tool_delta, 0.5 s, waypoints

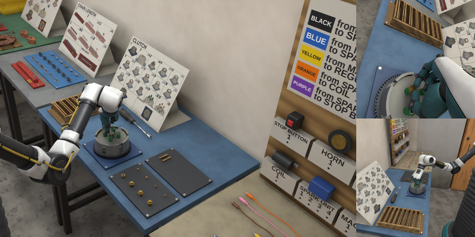R -219 901 1198, 2 100 -7, -28 7 96, 0, tips 16 35 106, 20 56 107, 7 43 67, -10 40 59, -21 40 54. Base. Camera 1852, 4 57 82, 100 -7 0

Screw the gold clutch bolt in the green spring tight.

R502497501500510632500t503511495i501491495m500500496r500501497l500501498 B500500500
